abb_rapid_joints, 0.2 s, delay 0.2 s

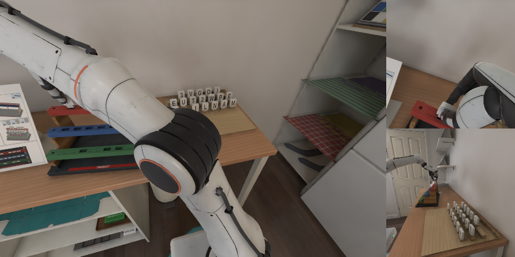R joints -49 21 55 -55 86 39, 588 463 232, 12 20 -97, 98 -18 8, 0, tips 22 53 177, 23 82 178, 9 63 92, -14 60 81, -31 59 74. Torso joints 284. Base. Camera 22 138 498, 73 -18 -66, -23 -97 0
MoveAbsJ [-48.7,20.6,55.1,-55.1,86.1,38.7], vmax, fine, tool0;
g_MoveTo 0.0;
Set_thumb [22.0,53.0,176.8];
Set_index [22.9,82.0,178.1];
Set_middle [9.1,63.2,91.7];
Set_ring [-14.5,60.3,81.4];
Set_little [-31.0,58.7,74.1];
Set_torso [284.4];
Set_base [0.0,0.0,0.0];

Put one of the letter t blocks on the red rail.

MoveAbsJ [-48.6,19.9,57.9,-54.6,84.1,40.4], vmax, fine, tool0;
Set_thumb [22.9,58.8,175.3];
Set_index [23.0,76.4,175.9];
Set_middle [9.0,63.2,91.5];
Set_ring [-14.6,60.6,80.9];
Set_little [-30.0,57.8,74.9];
